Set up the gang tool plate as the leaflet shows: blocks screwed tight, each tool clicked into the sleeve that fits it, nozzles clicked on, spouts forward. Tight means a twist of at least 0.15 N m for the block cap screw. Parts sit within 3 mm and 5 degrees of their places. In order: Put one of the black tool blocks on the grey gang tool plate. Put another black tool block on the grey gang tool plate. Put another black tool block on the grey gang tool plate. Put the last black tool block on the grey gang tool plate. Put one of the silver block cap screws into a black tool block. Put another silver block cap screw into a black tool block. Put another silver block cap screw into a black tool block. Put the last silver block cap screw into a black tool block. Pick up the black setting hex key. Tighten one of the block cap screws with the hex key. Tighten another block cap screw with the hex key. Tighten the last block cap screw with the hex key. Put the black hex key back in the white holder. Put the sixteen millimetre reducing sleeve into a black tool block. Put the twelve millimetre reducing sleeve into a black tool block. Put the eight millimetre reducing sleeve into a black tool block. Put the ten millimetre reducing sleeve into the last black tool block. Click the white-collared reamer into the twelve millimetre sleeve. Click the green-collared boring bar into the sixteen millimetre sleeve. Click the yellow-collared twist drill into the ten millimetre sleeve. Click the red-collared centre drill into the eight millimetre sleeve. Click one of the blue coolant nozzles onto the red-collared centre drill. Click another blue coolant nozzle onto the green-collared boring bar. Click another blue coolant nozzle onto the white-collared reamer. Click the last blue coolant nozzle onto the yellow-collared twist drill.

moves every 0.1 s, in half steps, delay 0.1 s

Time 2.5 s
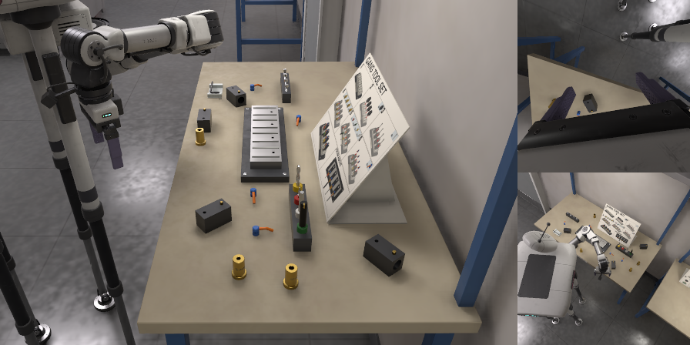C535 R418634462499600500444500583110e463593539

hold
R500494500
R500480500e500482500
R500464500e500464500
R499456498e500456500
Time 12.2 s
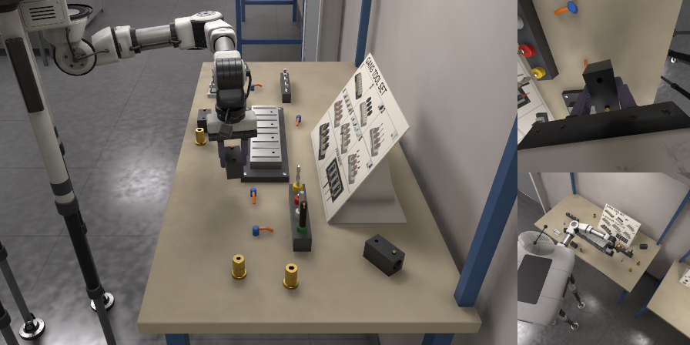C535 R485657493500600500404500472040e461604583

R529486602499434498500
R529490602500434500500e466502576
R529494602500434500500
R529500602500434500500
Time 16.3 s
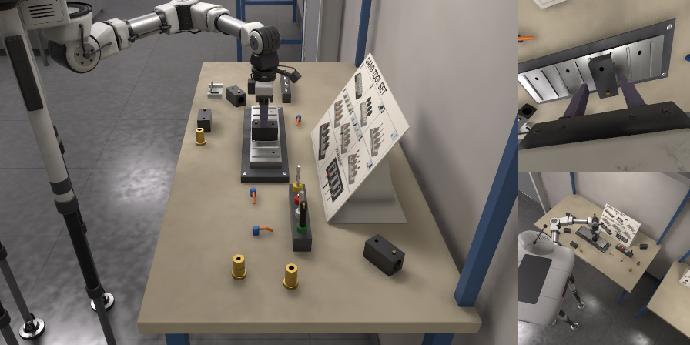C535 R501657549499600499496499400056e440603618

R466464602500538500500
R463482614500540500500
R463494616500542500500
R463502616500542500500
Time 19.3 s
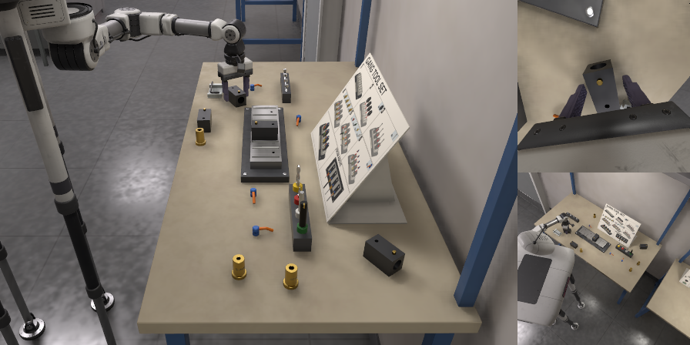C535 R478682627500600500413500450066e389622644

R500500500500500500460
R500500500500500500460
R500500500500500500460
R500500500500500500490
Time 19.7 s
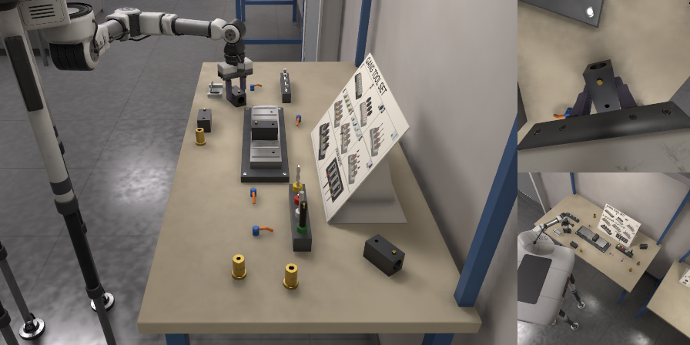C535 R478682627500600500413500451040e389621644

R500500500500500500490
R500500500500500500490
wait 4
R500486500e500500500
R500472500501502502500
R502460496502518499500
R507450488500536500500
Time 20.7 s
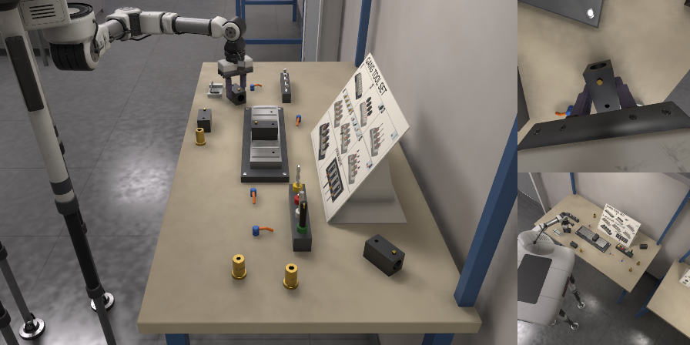C535 R478678626500600500410500456040e390620644

R514450477500550500500
R522456464500560500500
R525464458500564500500
R527466457500566500500
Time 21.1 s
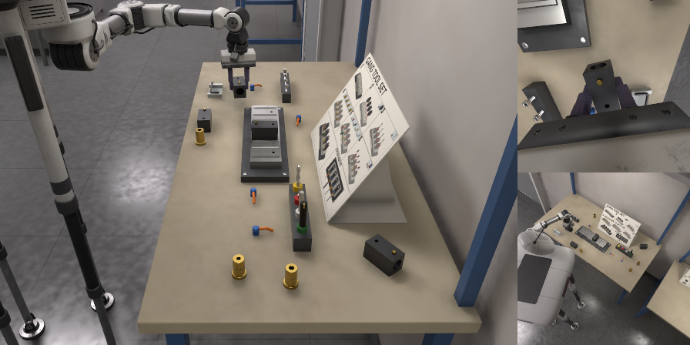C535 R482669619500600500400500497040e395615644

R529468456500566500500
R529472453500564500500e545490488
R529476453502564499500e545494488
R531478452502564499500
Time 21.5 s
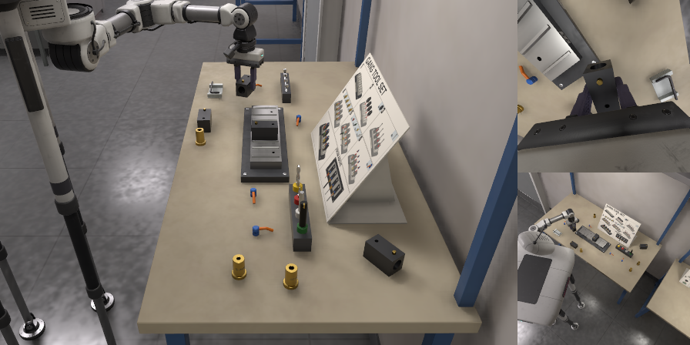C535 R489664609500600500411500546040e404612641

R530480450500566500500
R530484450500566500500
R530488450500564500500
R530492450500564500500
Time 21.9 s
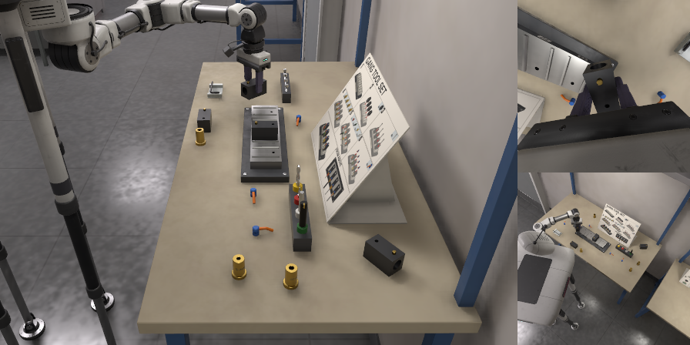C535 R496661598500600500444500583040e414611637

R528496451500562500500
R526502455500558500500
R520510468500550500500
R513514480500538500500
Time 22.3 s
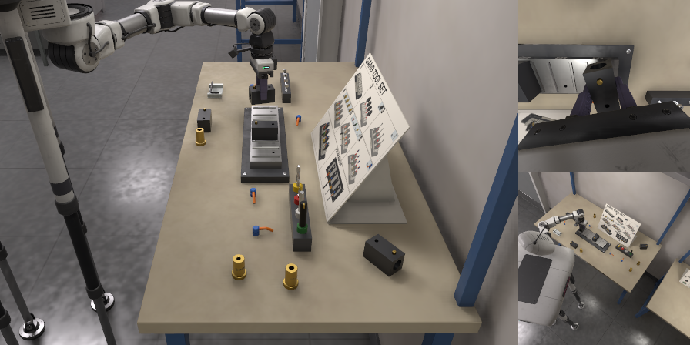C535 R501663589500600500485500599040e422611633

R507512488502526499500
R501506494502516499500
R499500498
hold
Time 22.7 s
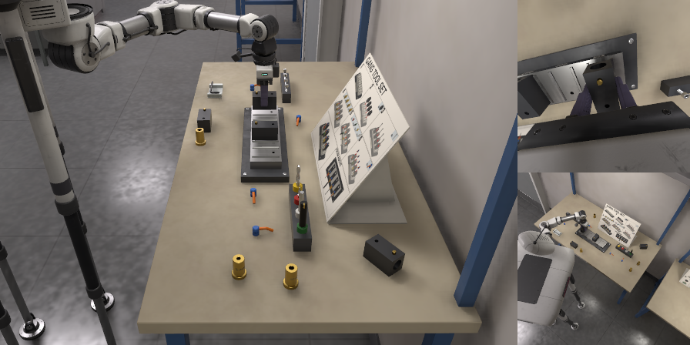C535 R502666587500600501498499600040e424612632

hold
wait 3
R499500498497502499500
R499504498497504499500
R497506499
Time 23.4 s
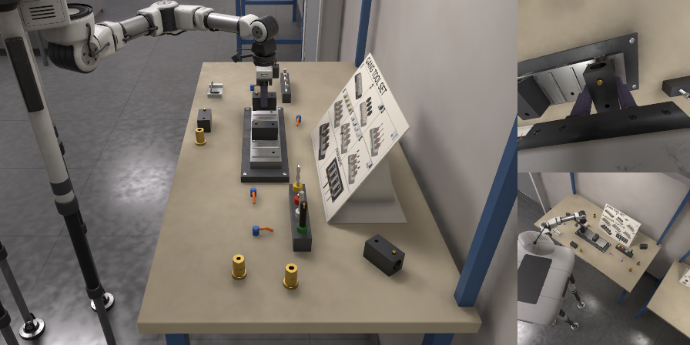C535 R502667587500600499500501600040e424613632

R500504500
R500502500
R499502498
R499502498
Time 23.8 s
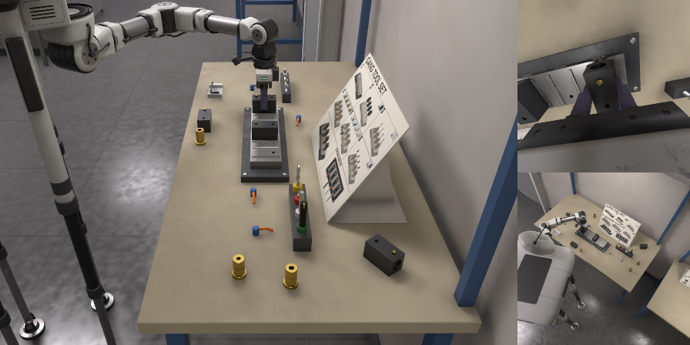C535 R502669587500600499500501600040e423614632

R500502500
hold
hold
R499502498500500500516
hold
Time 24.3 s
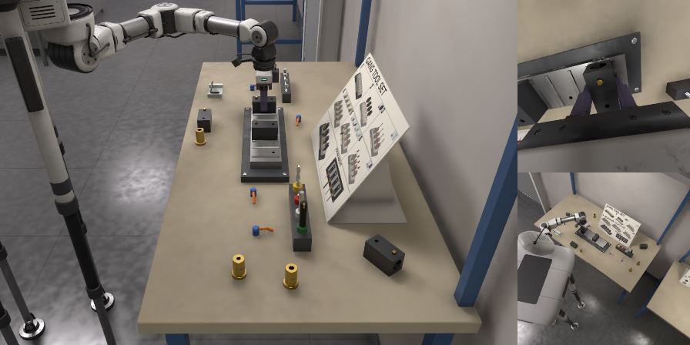C535 R502670587500600499500501600040e423615632

hold
hold
hold
hold
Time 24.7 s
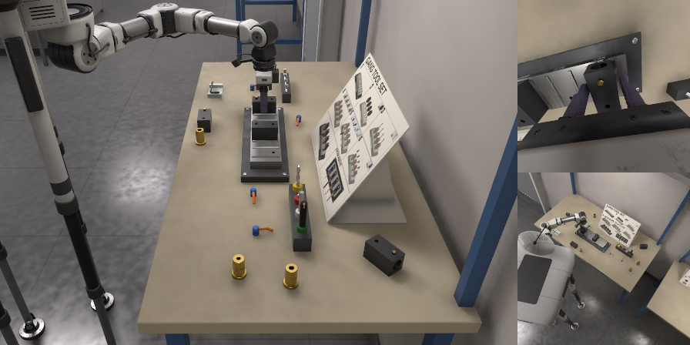C535 R502670587500600499500501600056e424615632

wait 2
R501484502
R501468502
R500452500500498500500
R496442500500492500510
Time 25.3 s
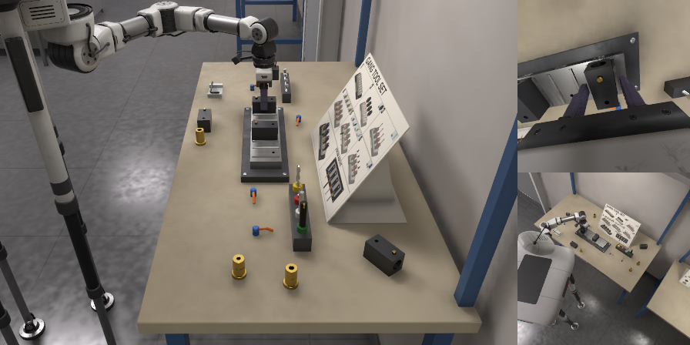C535 R502666587500600499500501600056e424611632

R480446498500476500500e488480508
R463458498500456500500
R445476495500444500500
R429490493500438500500
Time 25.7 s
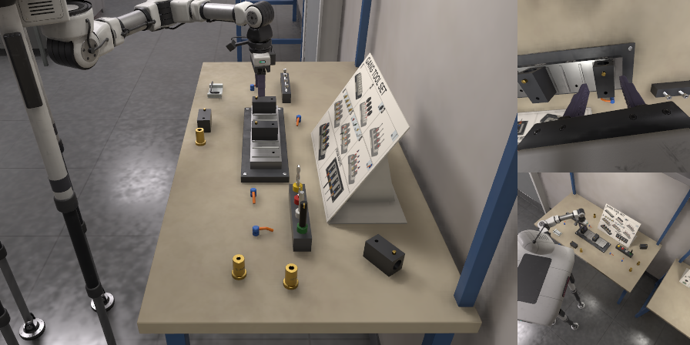C535 R496655587501600499476501597066e418608635

R425496493500436500500
R424504492498436501500
R424510492499436503500
R425516491499436503500
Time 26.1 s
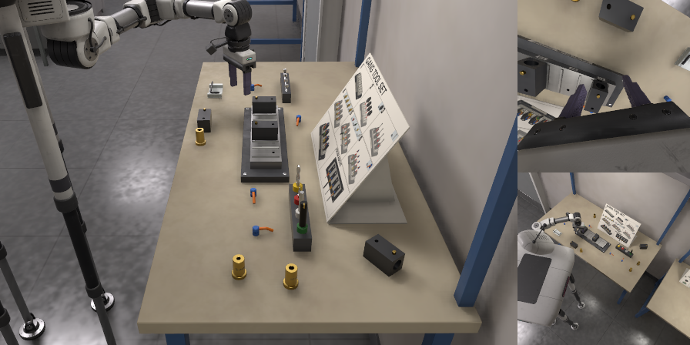C535 R480655585501600499433501575066e407608640

R426520492500436500500
R428524491500436500500
R434530492498440501500
R442534494498444501500
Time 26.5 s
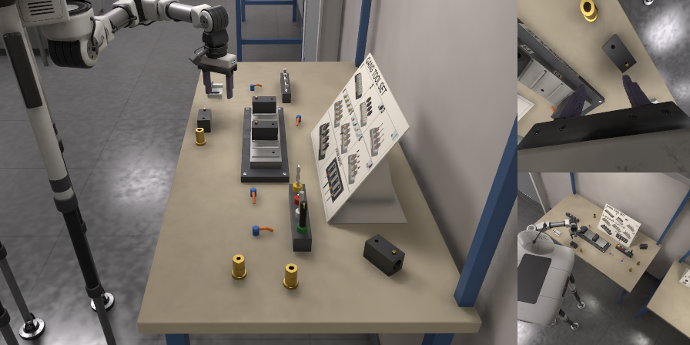C535 R464660583501600500406501535066e395609644

R456534495500452500500
R472530497500462500500
R485524498498474501500
R494516499498486501500
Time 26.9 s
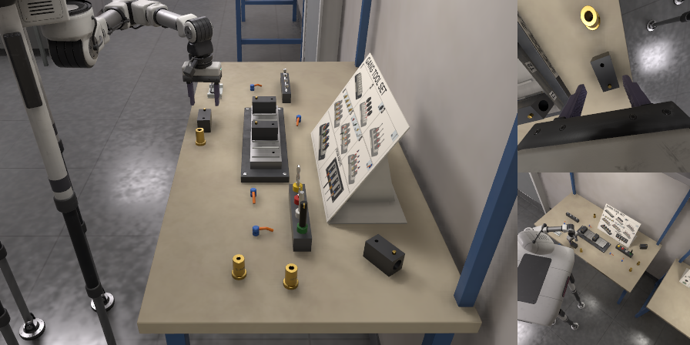C535 R455667583501600500400501502066e389612645

R497508499501494502500
R500502500
R500500500500500500500
hold
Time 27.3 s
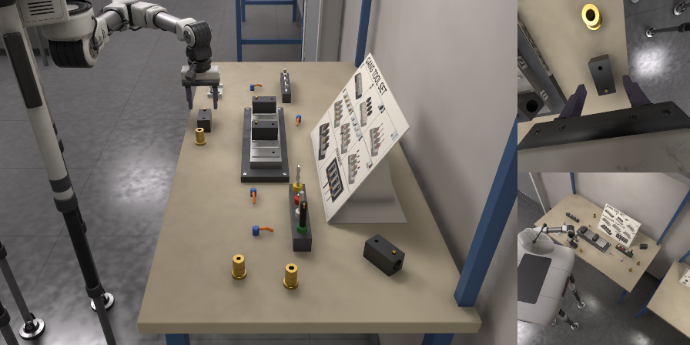C535 R455669583500600500400500498066e389612645

hold
hold
R503514501500498500500
R504532502
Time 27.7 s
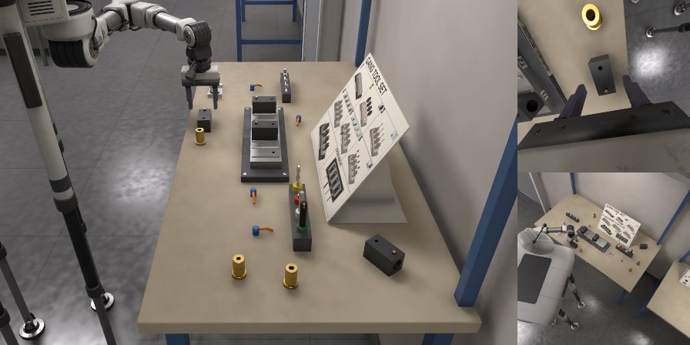C535 R455670583500600500400500497066e389613645

R501546502500498500500
R500552500
R500542500
R500528500
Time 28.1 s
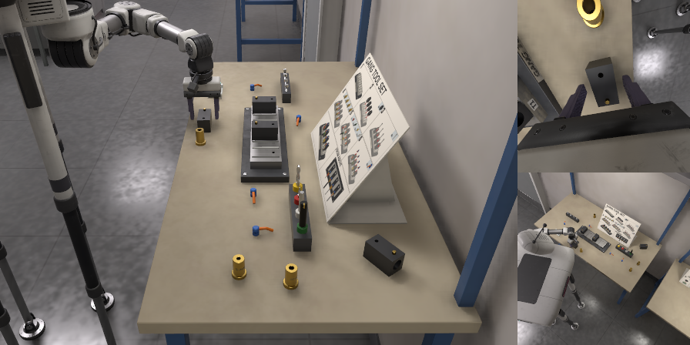C535 R455680583500600500400500496066e389618645

hold
hold
R500500500
R500500500500500500460
R500500500500500500460
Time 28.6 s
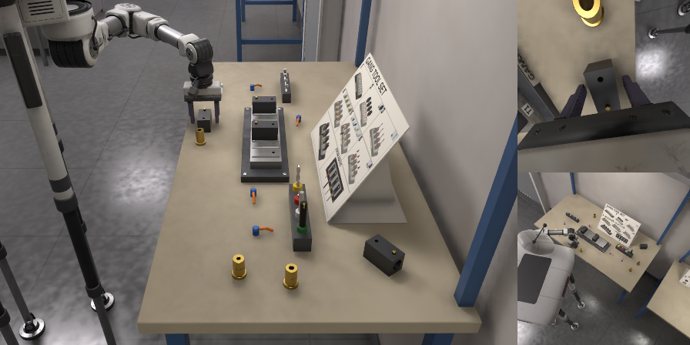C535 R455682583500600500400500496066e389618644

R500500500500500500460
R500500500500500500460
R500500500500500500460
R500500500500500500490
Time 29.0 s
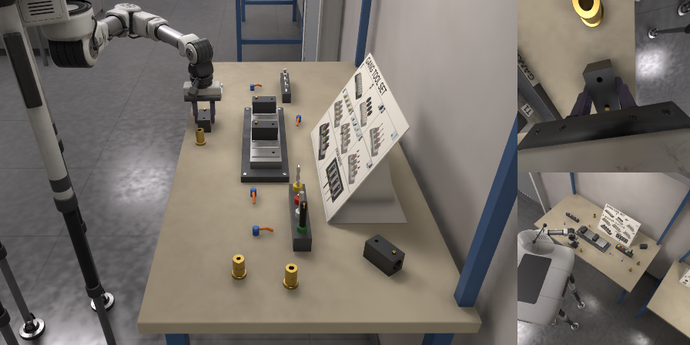C535 R455682583500600500400500496040e389618644

R500500500500500500490
R500500500500500500490
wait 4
R500486500
R502470499500498500500
R508450497500480500500
R517432494502460499500
